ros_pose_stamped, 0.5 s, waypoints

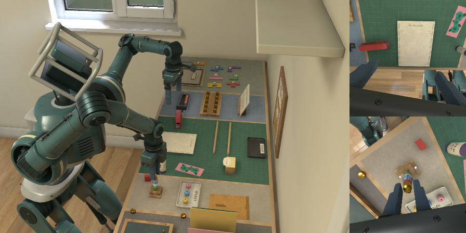R 346 40 96, 0 0 -100, 12 99 0, 22. L 288 392 237, 0 0 -100, 0 -100 0, 110. Base. Camera 853 -1018 1104, -31 78 -54, 93 36 -2
right_pose: {position: {x: 0.3458, y: 0.0396, z: 0.0962}, orientation: {x: -0.059, y: -0.998, z: 0.002, w: 0.002}}
right_gripper: {position: 0.0219}
left_pose: {position: {x: 0.2875, y: 0.3920, z: 0.2370}, orientation: {x: -1.000, y: 0.000, z: 0.000, w: 0.000}}
left_gripper: {position: 0.1100}
base: {forward: 0.0000, left: 0.0000, turn_left: 0.000}

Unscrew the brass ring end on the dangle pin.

right_pose: {position: {x: 0.3456, y: 0.0397, z: 0.0966}, orientation: {x: -0.059, y: -0.998, z: 0.001, w: 0.002}}
right_gripper: {position: 0.0079}
left_pose: {position: {x: 0.2875, y: 0.3920, z: 0.2369}, orientation: {x: -1.000, y: 0.000, z: 0.000, w: 0.000}}
base: {forward: -0.0001, left: 0.0000, turn_left: 0.000}
